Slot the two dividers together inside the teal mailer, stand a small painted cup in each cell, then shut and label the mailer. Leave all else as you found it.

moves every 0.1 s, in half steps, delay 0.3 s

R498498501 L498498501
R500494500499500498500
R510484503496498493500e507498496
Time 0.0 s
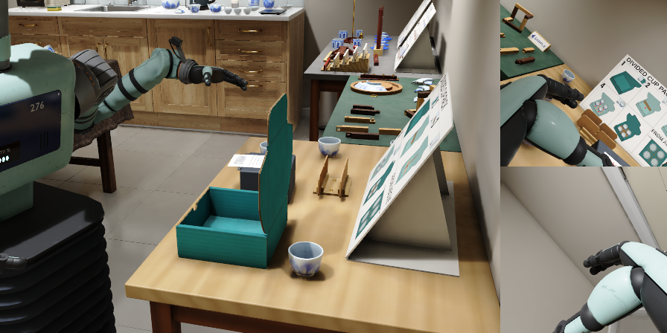C523 R430588364597519482479511403081t513490603i518589604m503590605e339629390 L483583576544516411412485454081t513510603i518411604m503411605e379612605

R525468508492496483500e515494489 L498496499
R544450515487492470500e526492486
R558430530484484459500e536490482
R567416551480474451500e542486480
R575408575477462446500e549480478
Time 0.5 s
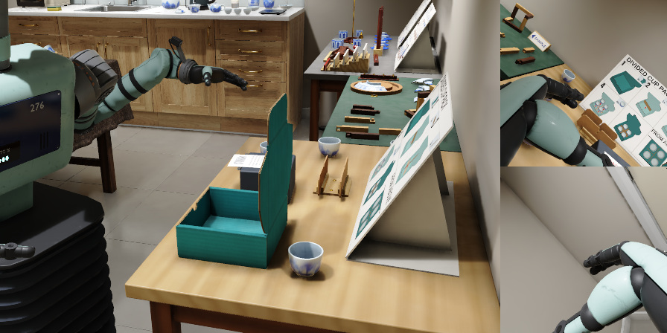C523 R434584365598509483482509402081t513490603i518589604m503590605e341628389 L483583576544516411412485454081t513510603i518411604m503411605e379612605

R576410604475448446500e554476475 L498498501
R573420635474432448500e554470475
R564440659474418458500e554464475
R549468676470410472500e554458475
R534502678470406490500e550454476
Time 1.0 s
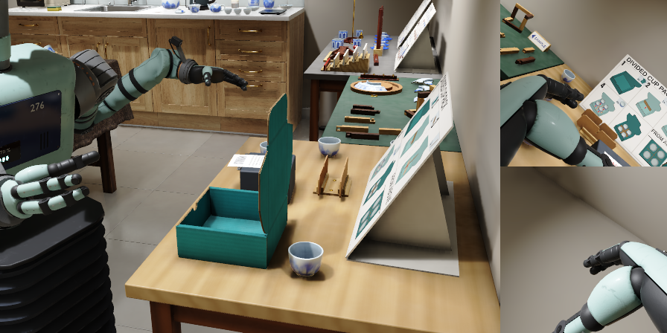C523 R454560387591464519517489402081t513490603i518589604m503590605e355624383 L483584576544516411412485454081t513510603i518411604m503411605e379612605

R520534669467406508500e545452477
R507562647465414524500
R500580620464428534500
R495584592465442539500e531454483
R492580562467456539500e524460488
